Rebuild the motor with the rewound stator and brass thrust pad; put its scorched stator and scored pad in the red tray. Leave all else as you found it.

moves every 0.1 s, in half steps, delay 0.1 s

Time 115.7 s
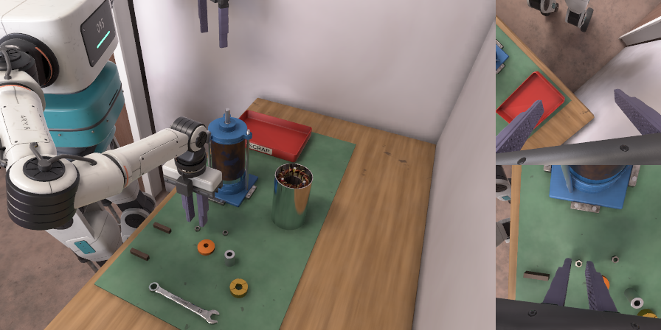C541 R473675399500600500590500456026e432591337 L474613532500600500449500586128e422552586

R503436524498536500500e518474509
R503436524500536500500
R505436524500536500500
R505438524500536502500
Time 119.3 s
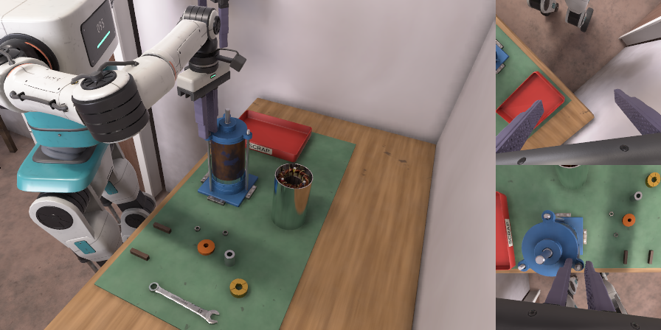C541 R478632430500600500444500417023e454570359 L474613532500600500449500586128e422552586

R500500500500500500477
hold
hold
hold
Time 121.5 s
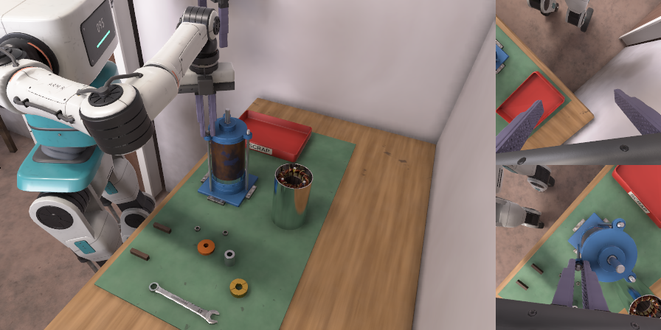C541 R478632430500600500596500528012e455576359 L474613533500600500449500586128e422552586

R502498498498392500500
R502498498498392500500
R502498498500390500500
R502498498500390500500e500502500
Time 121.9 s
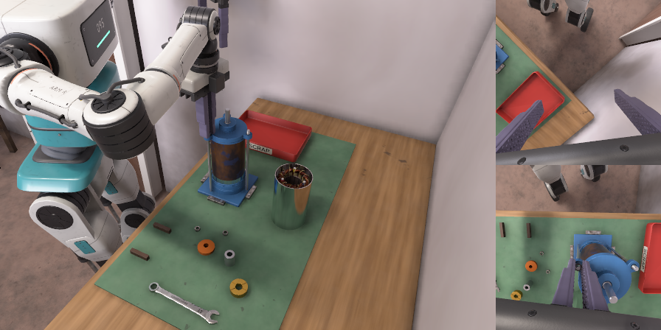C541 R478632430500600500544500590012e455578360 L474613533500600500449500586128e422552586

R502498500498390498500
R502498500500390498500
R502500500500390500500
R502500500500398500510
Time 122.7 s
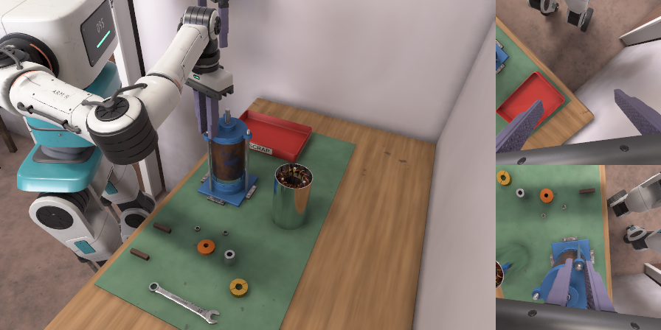C541 R479632430500600500423500564022e456581360 L474613532500600500449500586128e422552586

R500500500500544500500e498488498
R500500500500584500500
R500500500500602500500
R498500500500606500500
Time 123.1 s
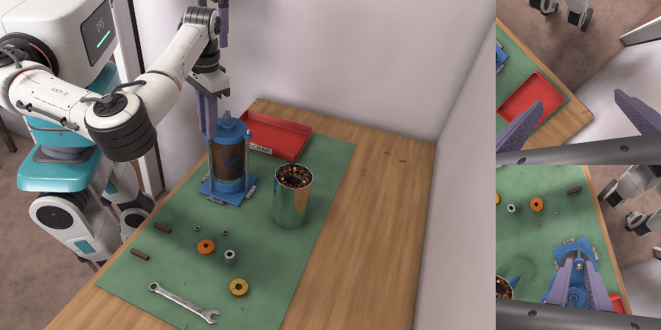C541 R479632430500600500448500586022e456579360 L474613532500600500449500586128e422552586

R500500500500606500500
R500500500500606500500
R500500500500606500500
R500500500500604500500e498490498
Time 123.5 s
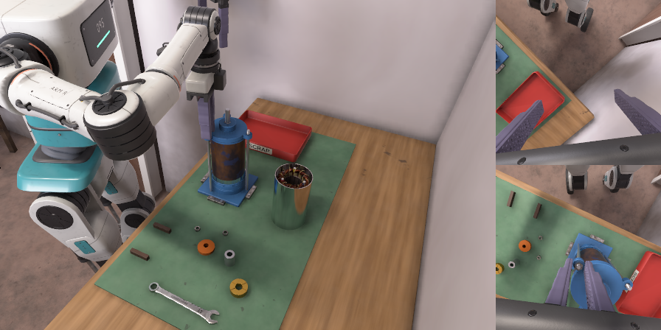C541 R479632430500600500526500597022e456578360 L474613532500600500449500586128e422552586

R500500500500604500500
R500498500500606500500
R500498500500606500500
R500500500500606500500
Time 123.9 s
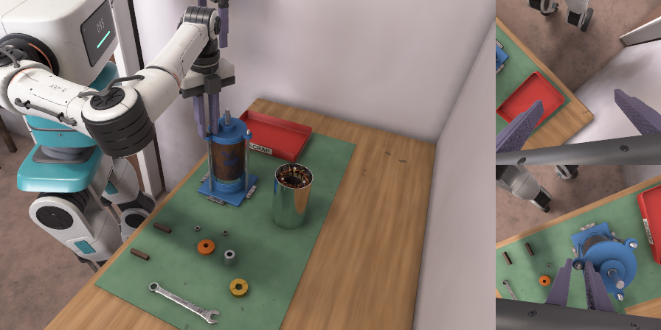C541 R479632430500600500588500548022e455576360 L474613532500600500449500586128e422552586

R500502500500606500500e498486500
R500500500500606498500
R500498500500606498500
R498500500502606500500
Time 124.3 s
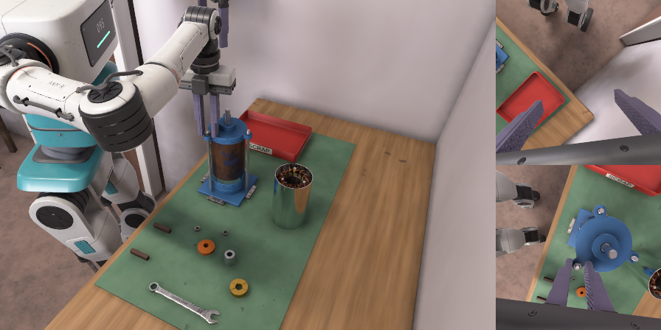C541 R479632430500600499595500470022e455574359 L474613532500600500449500586128e422552586

R500500500502606500500
R500500500500604500500
R500500500500604500500
R500500502500606500500e498486500
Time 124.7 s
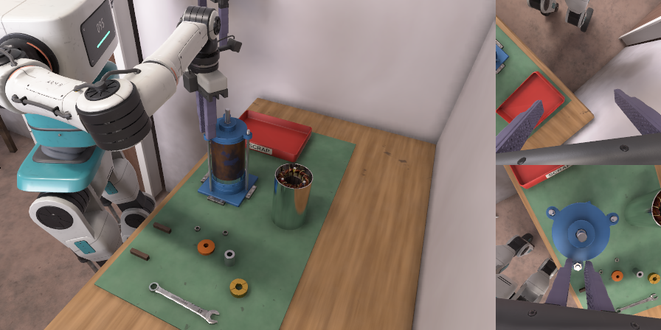C541 R478632430500600500545500411022e455573359 L474613532500600500449500586128e422552586

R500500500500606500500
R500500500500606500500
R500500500500606500500
R500500500500606500500
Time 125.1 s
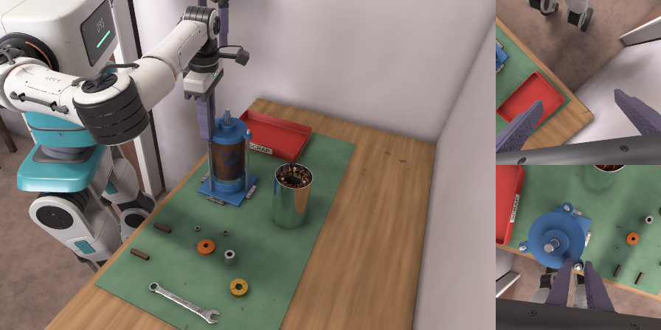C541 R478632430500600500466500406022e454571359 L474613532500600500449500586128e422552586

R500500500500606500500
R500500500500598500500e496486498
R500500500500560500500
R500500500500520500500
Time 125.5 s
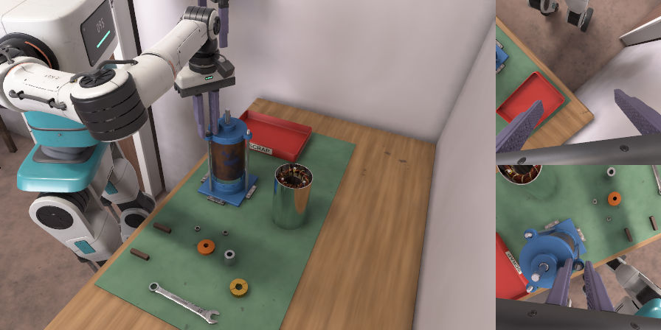C541 R478632430500600500410500457022e454569359 L474613532500600500449500586128e422552586

hold
R500500500500500500478
hold
hold
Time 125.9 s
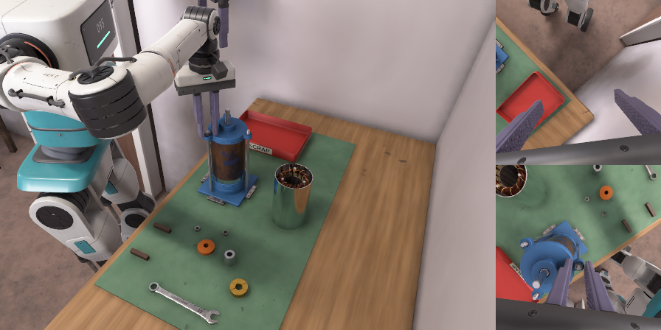C541 R478632430500600500406500466022e453568359 L474613532500600500449500586128e422552586

hold
R500500500500492500500
R500500500500454500500
R500500500500412500500
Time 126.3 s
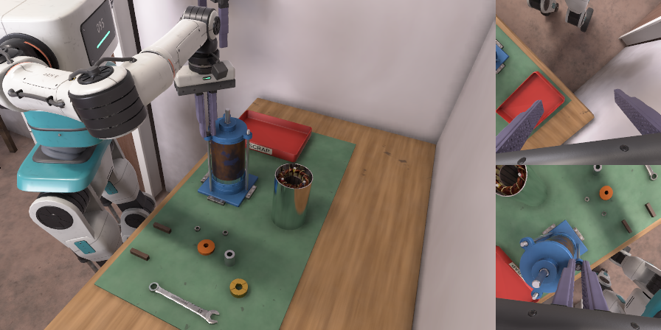C541 R478632430500600500407500464012e454568359 L474613532500600500449500586128e422552586

R500500500500394500500
R500500500500390500500
R500500500500390500500
R500500500500390500500e502506502
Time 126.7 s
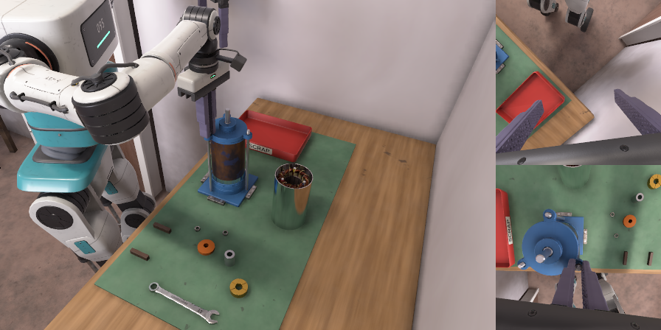C541 R478632430500600500456500410012e454571359 L474613532500600500449500586128e422552586

R500500500500390500500
R500500500500390500500
R500500500500390500500
R500500500500390500500
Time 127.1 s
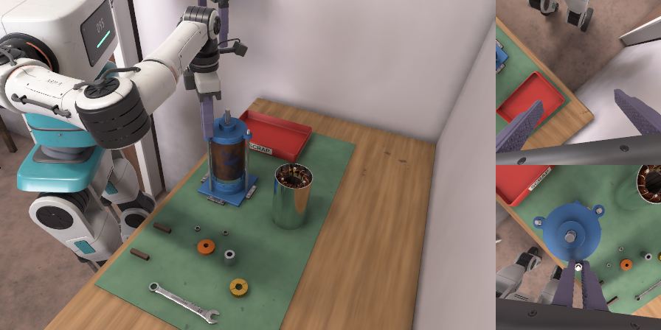C541 R478632430500600500537500407012e455573359 L474613532500600500449500586128e422552586

R500500500500390500500e500504498
R500500498500390500500
R500500498500390500500
R500500498500390500500
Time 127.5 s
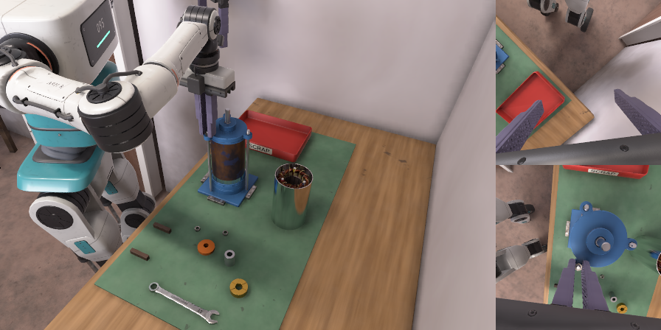C541 R478632430500600500594500466012e455575359 L474613532500600500449500586128e422552586

R502500498500390500500
R502500500500390498500e502504504
R502500498500392498500
R502500498500390500500
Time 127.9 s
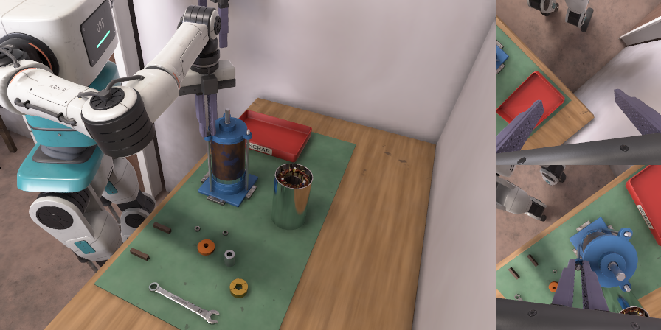C541 R478632430500600500588500547012e455577360 L474613533500600500449500586128e422552586

R502500498500390500500
R502500500500390498500
R502500500500390498500e500502500
R502500500500390500500
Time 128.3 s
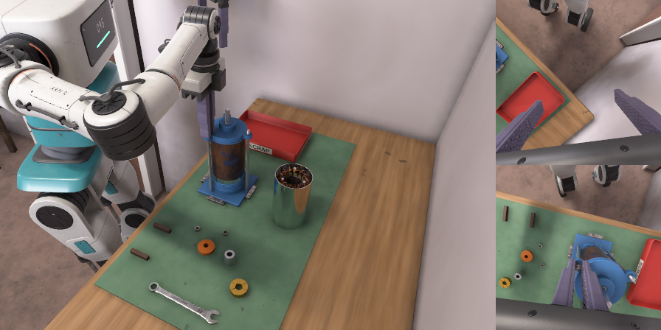C541 R478632430500600500524500597012e456579360 L474613533500600500449500586128e422552586

R502500500500390500500
R502500500500398500510
R502500500500438500500
R502500500500478498500
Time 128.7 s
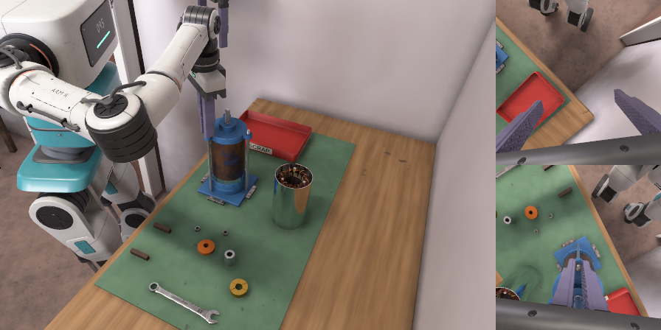C541 R478632430500600500446500584012e456580360 L474613532500600500449500586128e422552586

hold
hold
R500500500
hold
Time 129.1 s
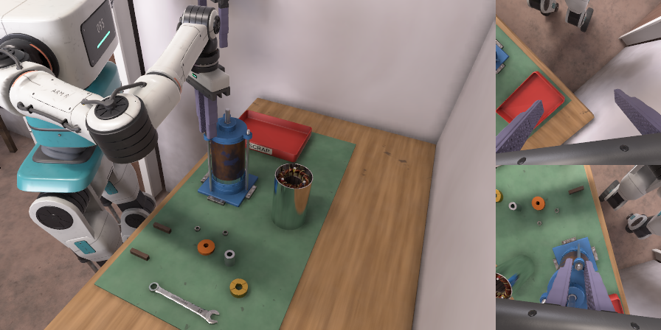C541 R479632430501600500438500578022e456580360 L474613532500600500449500586128e422552586

hold
R500500500500546500500
R500500500500590500500e498486498
R500500500500604500500
R500500500500604500500
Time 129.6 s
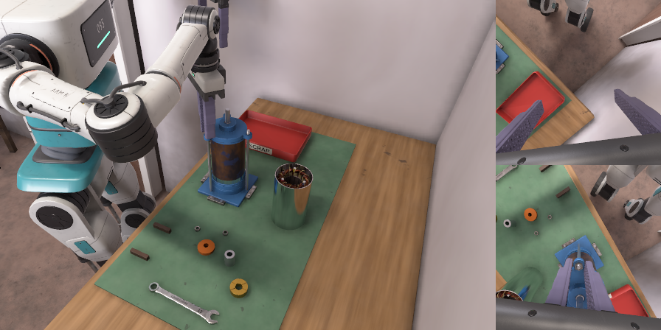C541 R479632430501600500467500595022e456579360 L474613532500600500449500586128e422552586

R498500500502606500500
R500500500502606500500
R500500500500606500500
R500500500500606500500
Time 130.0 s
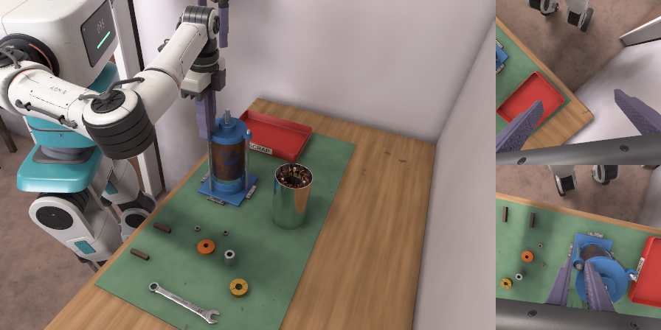C541 R478632430501600500545500589022e455578359 L474613532500600500449500586128e422552586

R500500500500606500500
R500500500502606500500e498488500
R500500500502604500500
R500500500500604500500
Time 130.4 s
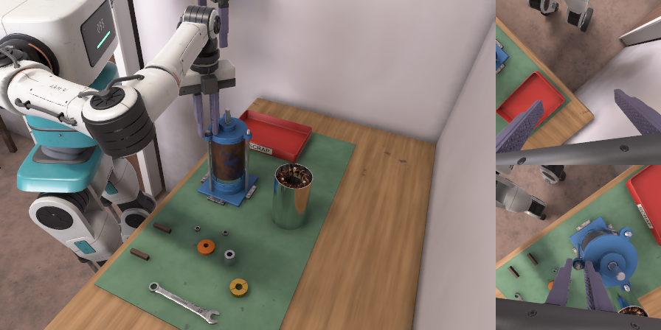C541 R479632430500600500596500529022e455576360 L474613532500600500449500586128e422552586

R500500500500606500500
R500500500500606500500
R500500500500606500500e498486500
R500500500500606500500
